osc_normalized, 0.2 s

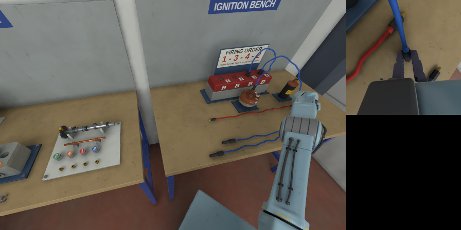R 888 -81 21, 59 -27 -76, 14 -89 43, 15. Base. Camera 4 228 630, 54 37 -76, 56 -83 0

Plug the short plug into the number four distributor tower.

[-0.018, 0.043, 0.096, 0.011, -0.024, 0.014, 1.00, 0.000, 0.000, 0.000]
